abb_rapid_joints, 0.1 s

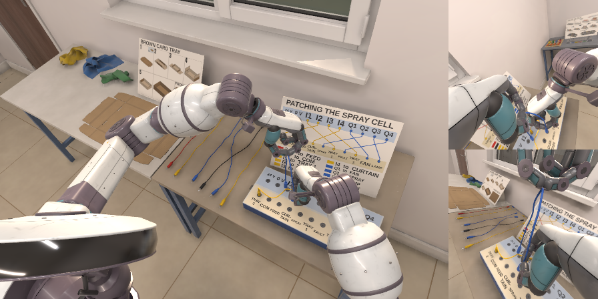R joints 62 44 -30 122 62 -80 26, 637 -122 192, -14 23 -96, 87 49 -1, 0, tips 24 45 134, 28 65 136, 9 54 88. L joints 98 29 -55 112 72 -81 36, 661 -79 358, -16 -18 -97, -74 67 0, 0, tips 24 -49 134, 28 -65 136, 9 -54 85. Torso joints 423. Base. Camera 165 -299 1084, 46 43 -78, 54 -83 -14
T_ROB_R: MoveAbsJ [61.7,43.7,-29.6,122.2,61.6,-79.7,25.6], vmax, fine, tool0;
T_ROB_R: g_MoveTo 0.0;
T_ROB_R: Set_thumb [24.2,45.4,133.9];
T_ROB_R: Set_index [27.7,64.7,135.9];
T_ROB_R: Set_middle [8.8,53.6,88.3];
T_ROB_L: MoveAbsJ [98.5,28.9,-54.5,111.7,71.7,-81.5,35.8], vmax, fine, tool0;
T_ROB_L: g_MoveTo 0.0;
T_ROB_L: Set_thumb [24.3,-49.3,134.0];
T_ROB_L: Set_index [28.1,-65.4,135.7];
T_ROB_L: Set_middle [8.9,-54.2,85.4];
Set_torso [423.2];
Set_base [0.0,0.0,0.0];

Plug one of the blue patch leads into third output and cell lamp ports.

T_ROB_R: MoveAbsJ [63.2,45.4,-27.6,122.2,65.0,-81.1,25.0], vmax, fine, tool0;
T_ROB_R: g_MoveTo 0.1;
T_ROB_R: Set_thumb [25.1,51.6,130.6];
T_ROB_R: Set_index [28.9,58.8,132.5];
T_ROB_R: Set_middle [8.8,53.6,84.3];
T_ROB_L: MoveAbsJ [98.5,30.8,-53.2,112.6,73.4,-82.0,34.9], vmax, fine, tool0;
T_ROB_L: g_MoveTo 0.1;
T_ROB_L: Set_thumb [24.3,-52.4,132.1];
T_ROB_L: Set_index [28.7,-62.3,133.8];
T_ROB_L: Set_middle [9.0,-54.2,84.6];
Set_base [-0.2,0.0,0.0];
